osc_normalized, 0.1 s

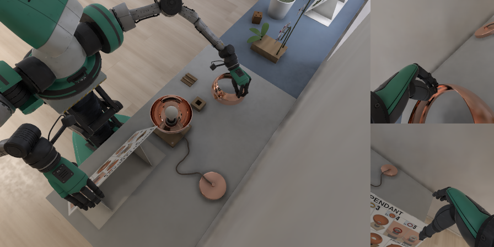R 500 -264 375, 1 1 -100, 100 0 1, 96, tips 15 -12 123, 21 106 124, 4 106 125, -13 107 122, -28 104 102. L 628 502 108, 35 -9 -93, -90 24 -36, 0, tips 15 -40 124, 24 -51 126, 5 -52 124, -10 -42 57, -22 -40 51. Base. Camera 791 -234 1100, -24 39 -89, 78 63 6

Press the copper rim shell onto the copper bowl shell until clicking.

[0.000, 0.000, 0.000, 0.000, 0.000, 0.000, -1.00, 0.000, 0.000, 0.000, 0.000, 0.000, 0.000, 0.000, 0.000, 0.000, 0.000, 0.000, 0.000, 0.000, 0.000, 0.000, 0.000, 0.000, 0.000, 0.000, 0.000, 0.000, 1.00, 0.000, 0.000, 0.000, 0.000, 0.000, 0.000, 0.000, 0.000, 0.000, 0.000, 0.000, 0.000, 0.000, 0.000, 0.000, 0.000, 0.000, 0.000]
